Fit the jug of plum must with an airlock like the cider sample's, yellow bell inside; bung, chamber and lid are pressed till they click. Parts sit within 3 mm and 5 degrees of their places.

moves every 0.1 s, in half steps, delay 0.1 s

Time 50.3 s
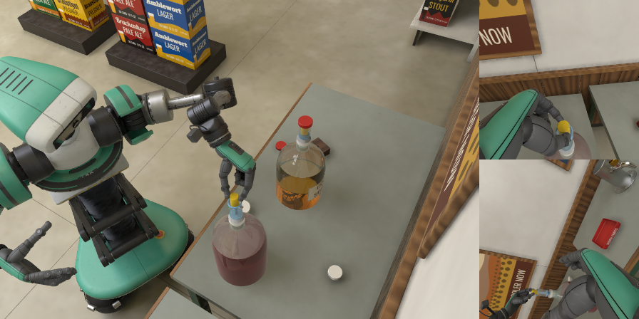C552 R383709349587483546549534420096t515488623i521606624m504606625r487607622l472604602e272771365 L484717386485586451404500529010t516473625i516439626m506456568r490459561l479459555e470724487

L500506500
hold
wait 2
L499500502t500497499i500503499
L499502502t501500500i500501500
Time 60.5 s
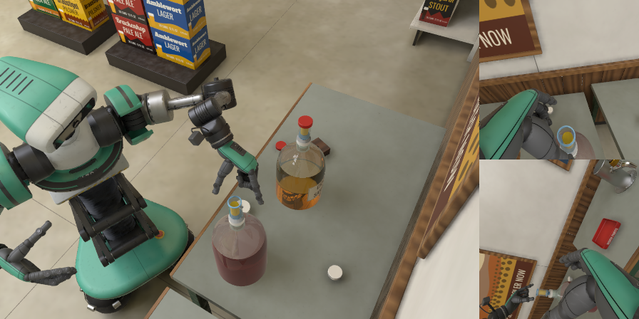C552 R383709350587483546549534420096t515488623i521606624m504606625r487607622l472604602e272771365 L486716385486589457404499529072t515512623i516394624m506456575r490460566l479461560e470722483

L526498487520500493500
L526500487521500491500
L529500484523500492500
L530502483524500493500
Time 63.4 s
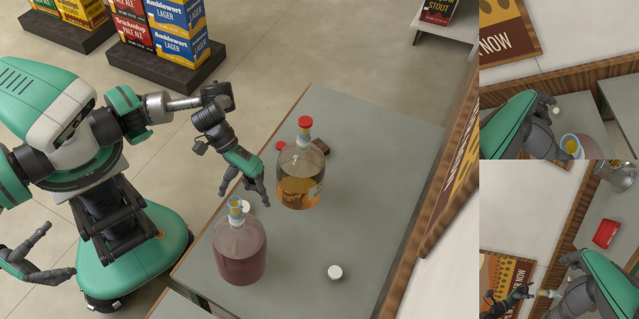C552 R383709349587483546549534420096t515488623i521606624m504606625r487607622l472604602e272771365 L488716384489592463404500529072t516512623i516394624m506456575r490460566l479461560e470720479

L472498514478500506500
L482500508486500504500
hold
hold
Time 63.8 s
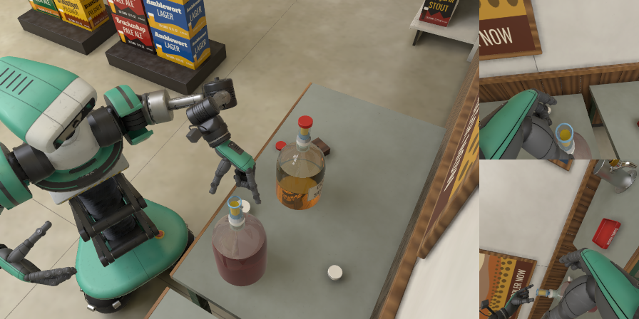C552 R383709349587483546549534420096t515488623i521606624m504606625r487607622l472604602e272771365 L483716386486586451404500529072t516513623i516394624m506456575r490460566l479461560e470724487

L500500500
hold
hold
hold
L502492508502496501500t499489502i499505502
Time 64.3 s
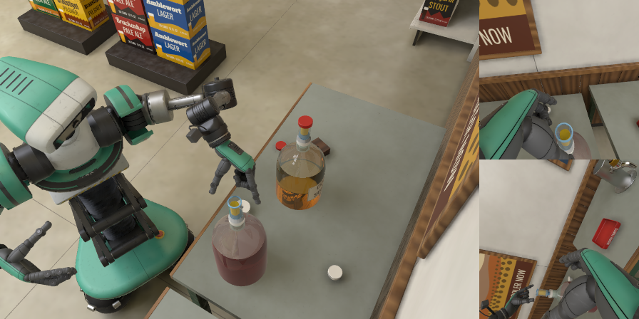C552 R383709349587483546549534420096t515488623i521606624m504606625r487607622l472604602e272771365 L483716386485586452404500529072t516513623i516394624m506456575r490460566l479461560e470724487

L504490521505492503500t499483502i499510502
L506502547507486504500i500511501
L511520575508480502500t500495500i500512500
L515534593508478502500t500497500i500504500
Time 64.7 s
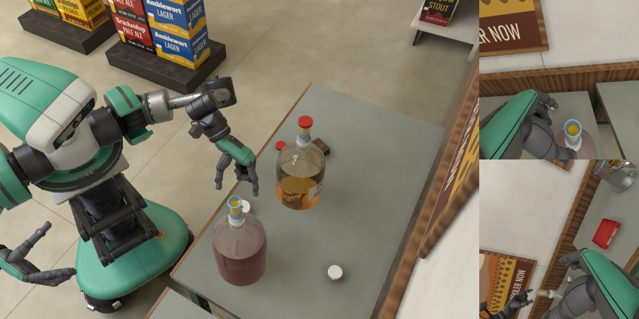C552 R383709349587483546549534420096t515488623i521606624m504606625r487607622l472604602e272771365 L484716390487588454403497523053t515498625i515404626m506456575r490460566l479461560e470724488

L516540598508480502500i500501500
L517542597506482501500t500492500i500504501m500500499l500500499
L517542597504482500500t500499500i500502500m500501500l500499500
L517546597504482500500t500497500i500504500m500500499
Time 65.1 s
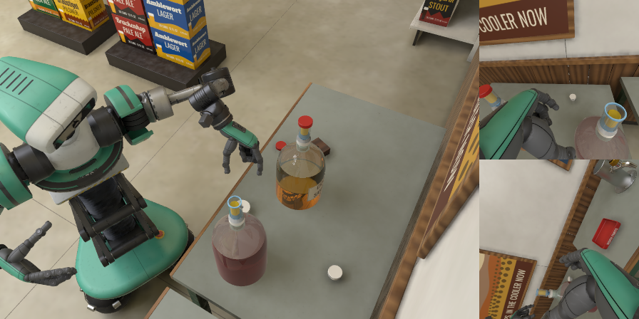C552 R383709349587483546549534420096t515488623i521606624m504606625r487607622l472604602e272771365 L488725413493590456400496506045t515493625i515410626m506456574r490460566l479461559e468728505

L518546595504482500500t501491500i501510500m500500497r500499498l500500498
L518548592504482500500t500502500i500500499m499500500r500499500l500501500
L518550592505482498500i500497500m500500501r500500501
L519552593505482498500e442520575
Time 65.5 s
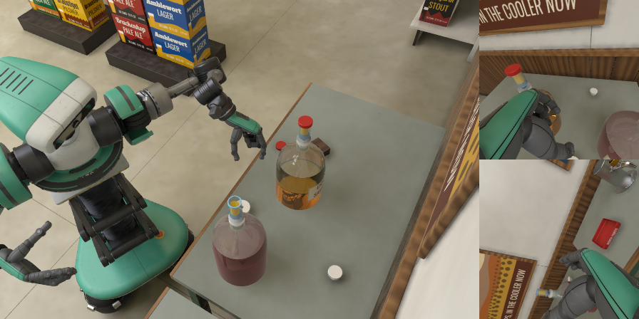C552 R383709349587483546549534420096t515488623i521606624m504606625r487607622l472604602e272771365 L492735433500591458400496493039t515490625i515415625m506457573r490459565l478461559e459733523

L519550593503480499500i500498500e439526569
L520552591503480499500
L521554590503480499500
L521556590503480499500
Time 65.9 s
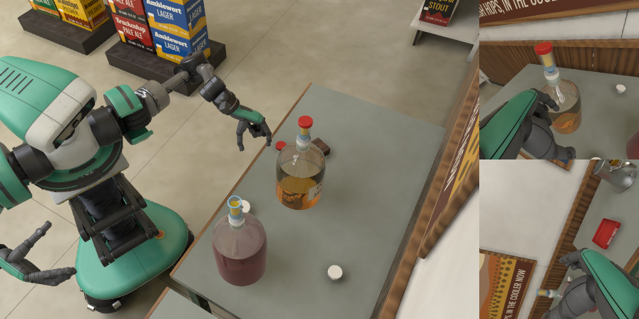C552 R383709349587483546549534420096t515488623i521606624m504606625r487607622l472604602e272771365 L496745450506591460402497480046t515495625i515411625m506456574r490460566l478462560e446738539

L520558587501478498500
L520560587502478497500e429516536
L521560585501476498500
L522562583501476498500
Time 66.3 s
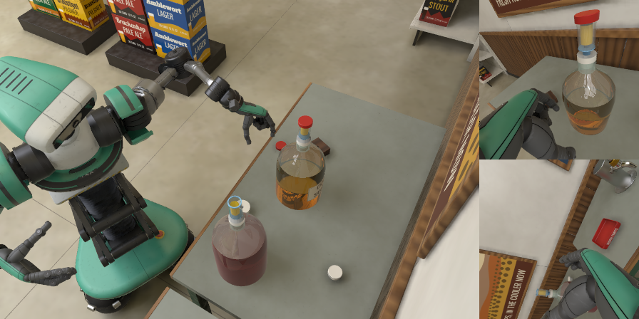C552 R383709349587483546549534420096t515488623i521606624m504606625r487607622l472604602e272771365 L502759471514592462407499464046t515495625i515412625m506456574r490460566l478462560e430741549

L523564582501476498500
L522566581502476497500e451508514
L523568579499474497500e457510511
L524572575499472497500e468508508
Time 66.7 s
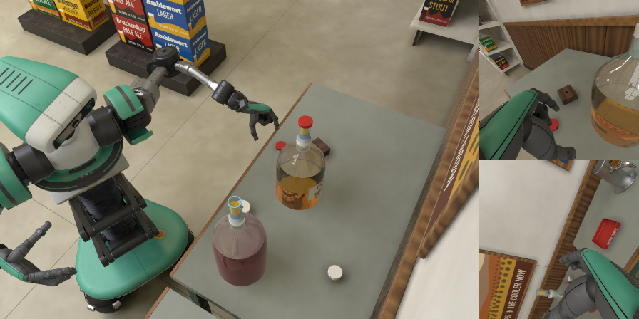C552 R383709349587483546549534420096t515488623i521606624m504606625r487607622l472604602e272771365 L506771487521592465414500450046t515495625i515412625m506456574r490460566l478462560e418742554

L525576574499472497500e480506503
L525578566499470497500e490512501
L523580561497470496500
L522578547496470495500e513496498
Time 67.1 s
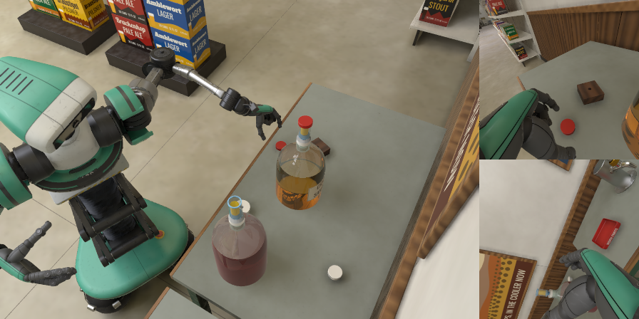C552 R383709349587483546549534420096t515488623i521606624m504606625r487607622l472604602e272771365 L512787502529591469426501433046t515495625i515412625m506456574r490460566l478462560e413744555

L519572531496474495500e531474494
L515558515497480498500e535472494
L509544505497484498500e529490493
L504522500
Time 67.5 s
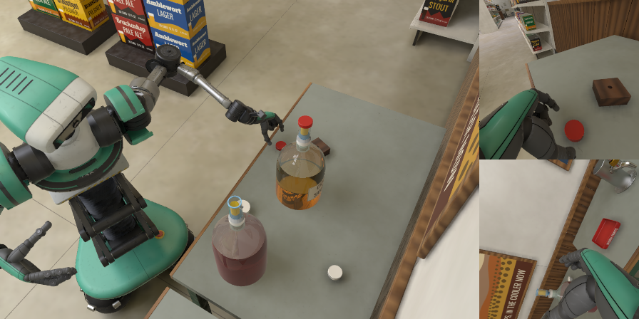C552 R383709349587483546549534420096t515488623i521606624m504606625r487607622l472604602e272771365 L516803510537589473440500420046t515495625i515412625m506456574r490460566l478462560e417741554

hold
L500498500
hold
L501502498t500498500i500503500
L510512490t500496500i500505500
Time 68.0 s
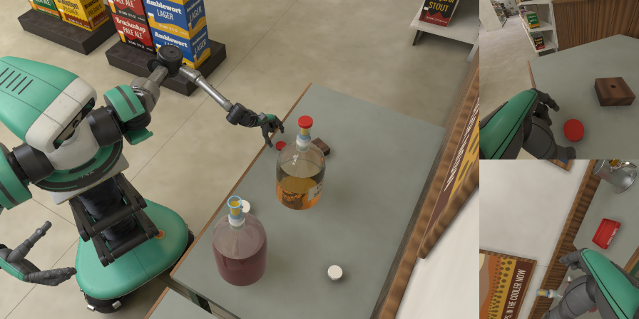C552 R383709349587483546549534420096t515488623i521606624m504606625r487607622l472604602e272771365 L517805510538588473443500418046t515495625i515412625m506456574r490460566l478462560e419741553

L520522481i500505500
L519528483t500497500i500505500
L511526488t500497500i500505500
L506520494t500497500i500505500
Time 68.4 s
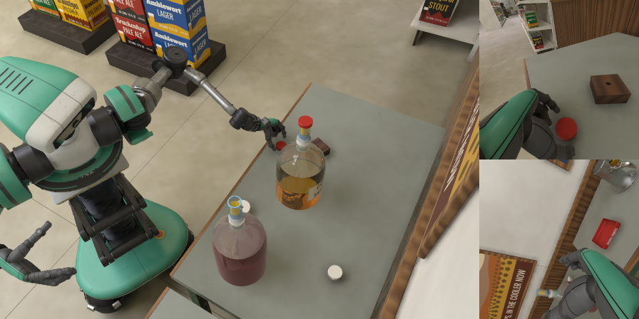C552 R383709349587483546549534420096t515488623i521606624m504606625r487607622l472604602e272771365 L519809507538588473442500418041t515492625i515416625m506456574r490460566l478462560e424742552

L501512498t500497500i500505500
L500506500t500497500i500505500
Lt500496500i500505500
Li500505500
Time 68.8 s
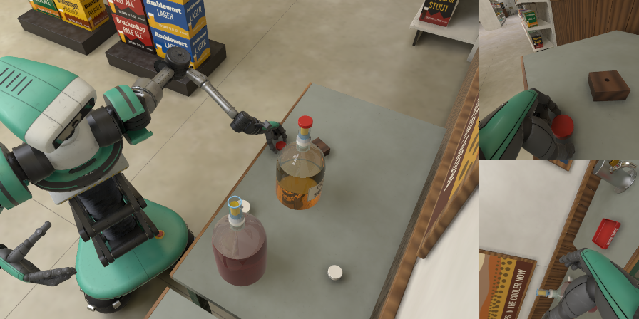C552 R383709349587483546549534420096t515488623i521606624m504606625r487607622l472604602e272771365 L520812506538588473442500418034t516489625i515423625m506456574r490460566l478462560e426742551

Lt499496500i500505500
Lt499495500i500505500
Li500505500
Lt499494500i499505500
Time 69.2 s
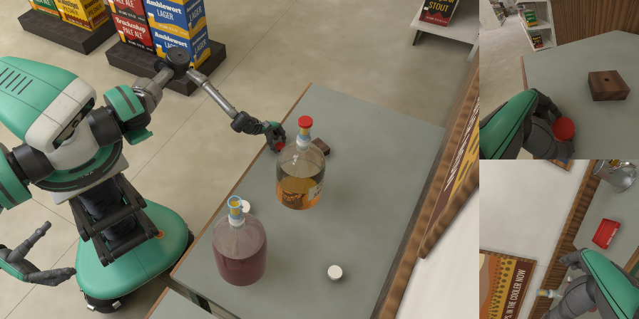C552 R383709349587483546549534420096t515488623i521606624m504606625r487607622l472604602e272771365 L520812506538588472442499418031t516488625i515429625m506456574r490460566l478462560e426742551

Li500505500
Lt499499500i500503500
Lt499495499i500505499m500500499r500500499l501499499
Lm500500497r500500497l501499498
L500492500t499493499i500506498l501500497e494502503
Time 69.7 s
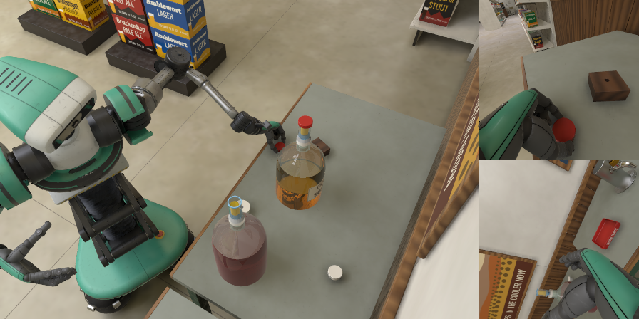C552 R383709349587483546549534420096t515488623i521606624m504606625r487607622l472604602e272771365 L521812506538588473442500418028t516487625i515432626m506456574r490460566l478461560e426742551

L497478498501504503500m500500497r500500497l500500497e488502505
L491460488501512503500m500500497r500500497e479496509
L482446479499516502500
L470436463498518503500
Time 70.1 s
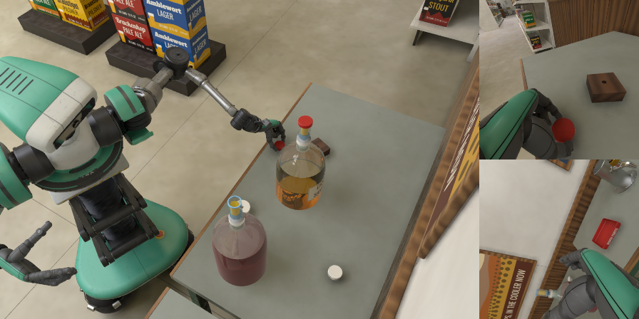C552 R383709349587483546549534420096t515488623i521606624m504606625r487607622l472604602e272771365 L520809505537589472441499419027t515486624i515432625m507456571r490460563l479461556e424742552

L463430447498520503500t501494500m500500499r500499499l500499499
L458430436501520503500e488492505
L456428430501518503500e497500501
L457428426499518502500e505500498
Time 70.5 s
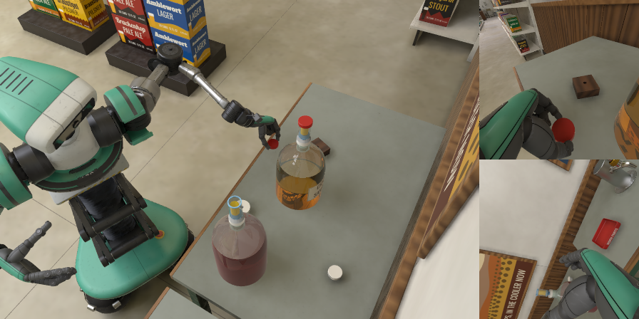C552 R383709349587483546549534420096t515488623i521606624m504606625r487607622l472604602e272771365 L512794494530589467429498430027t515486625i515432625m507456569r490459561l478460555e420739553

L459432422499518502500e520498493
L460430420497518501500e530500487
L462430420497518501500e537502486
L465432419497518501500e548502479
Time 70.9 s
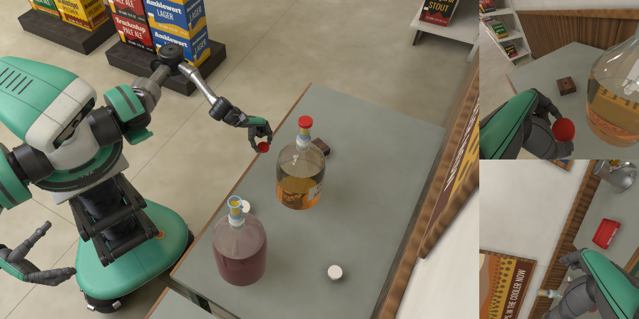C552 R383709349587483546549534420096t515488623i521606624m504606625r487607622l472604602e272771365 L503779478525589463421497439027t515486625i515432625m507456568r490459561l478460555e423739552

L469432416499518502500e562498470
L471432416499518502500e569494463
L474430415499520502500e574492454
L476430416498522499500e573494447
